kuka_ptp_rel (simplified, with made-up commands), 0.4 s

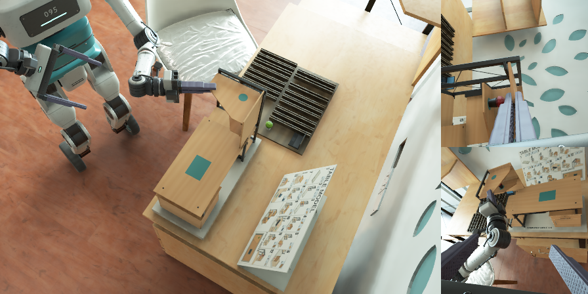R joints 100 48 -65 104 104 -71 -131, 505 -73 503, 38 64 -66, 34 -77 -54, 128. L joints 51 7 -44 76 -51 -91 -20, 689 270 377, 66 75 -1, 1 0 100, 4. Torso joints 380. Base. Camera 1287 -278 1457, -33 34 -88, 67 74 3

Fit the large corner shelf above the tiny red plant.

L: PTP_REL {A1 -0.12, A2 0.06, A3 0.04, A4 -0.31, A5 0.02, A6 0.26, A7 0.29}
L: GRIP(14.1)
